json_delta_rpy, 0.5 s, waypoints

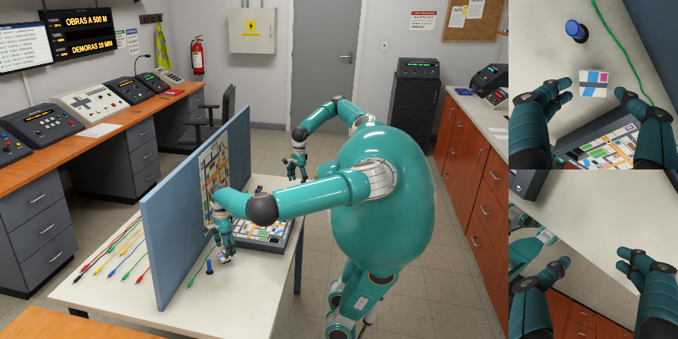R 308 -283 119, 1 0 -100, 69 -72 0, 68, tips 0 -43 146, 12 42 146, -12 42 147. L 503 212 58, -2 1 -100, 75 -66 -2, 62, tips 0 40 145, 12 -39 147, -12 -39 147. Base. Camera 85 1243 910, 25 -87 -43, -96 -27 -1

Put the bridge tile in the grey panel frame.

{"right": {"position": {"x": 0.1, "y": 0.5, "z": -0.2}, "rotation": {"roll": -0.2, "pitch": 0.0, "yaw": 0.6}, "thumb": {"thumb_x": 0.0, "thumb_y": 0.1, "thumb_z": 0.0}, "index": {"index_x": 0.0, "index_y": 0.5, "index_z": -0.1}, "middle": {"middle_x": 0.0, "middle_y": -0.1, "middle_z": 0.1}}, "left": {"position": {"x": -1.0, "y": -1.1, "z": -22.8}, "grip": 0.36, "thumb": {"thumb_x": 0.0, "thumb_y": -9.0, "thumb_z": 0.0}, "index": {"index_x": 0.0, "index_y": 8.8, "index_z": 0.0}, "middle": {"middle_x": 0.0, "middle_y": 8.8, "middle_z": 0.0}}, "base": {"forward": 0.0, "left": -0.2, "turn_left": 0.0}}
